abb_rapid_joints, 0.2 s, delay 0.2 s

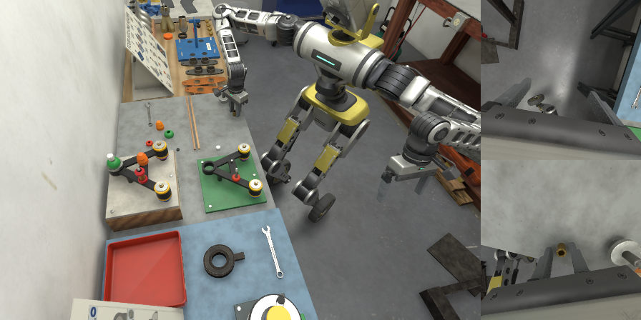R joints 76 77 -102 136 -112 75 63, 276 -271 22, 0 0 -100, 0 -100 0, 32. L joints 133 98 -113 129 -98 109 -92, 303 434 208, 13 22 -97, 87 -50 0, 110. Torso joints 325. Base. Camera 915 416 836, -45 -45 -78, -73 68 3
T_ROB_R: MoveAbsJ [75.6,76.9,-102.0,136.3,-111.8,74.8,62.8], vmax, fine, tool0;
T_ROB_R: g_MoveTo 32.4;
T_ROB_L: MoveAbsJ [132.8,98.3,-113.2,128.8,-97.8,108.6,-92.1], vmax, fine, tool0;
T_ROB_L: g_MoveTo 110.0;
Set_torso [324.8];
Set_base [0.0,0.0,0.0];

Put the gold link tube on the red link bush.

T_ROB_R: MoveAbsJ [75.6,77.1,-101.9,136.1,-111.2,74.6,62.2], vmax, fine, tool0;
T_ROB_R: g_MoveTo 0.3;
Set_base [0.3,0.0,0.0];
